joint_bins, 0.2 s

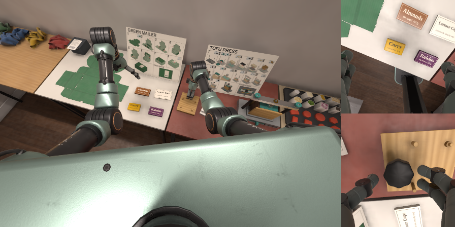R joints 29 -4 55 -5 -85 -152, 566 -199 84, -1 -1 -100, -90 43 0, 58, tips 0 -38 146, 12 36 147, -12 37 147. L joints 37 -6 76 -5 -113 92, 590 193 266, 0 0 -100, 0 -100 0, 126, tips 0 75 145, 12 -74 147, -12 -74 147. Torso joints 945. Base. Camera 113 -7 832, 39 -4 -92, -11 -99 0

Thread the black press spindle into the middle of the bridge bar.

130 128 117 128 137 129 117 128 128 128 128 128 128 128 128 128 128 128 128 128 128 128 255 128 128 128 128 128 128 128 128 128 128 128 128 128
